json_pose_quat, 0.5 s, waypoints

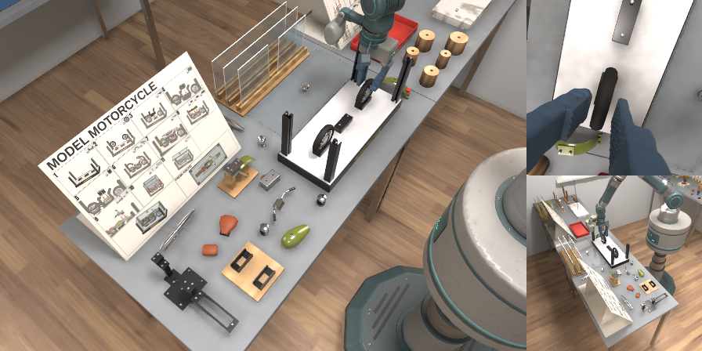R 527 -236 875, 0 0 -100, 100 0 0, 27. Base. Camera 192 595 1706, 36 -42 -83, -78 -62 -2
{"arm": {"position": [0.527, -0.236, 0.875], "rotation": [0.000, -0.706, -0.708, 0.002], "gripper": 0.027}, "base": [0.000, 0.000, 0.000]}

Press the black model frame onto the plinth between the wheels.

{"arm": {"position": [0.526, -0.163, 0.928], "rotation": [0.000, -0.649, -0.761, 0.001], "gripper": 0.036}}
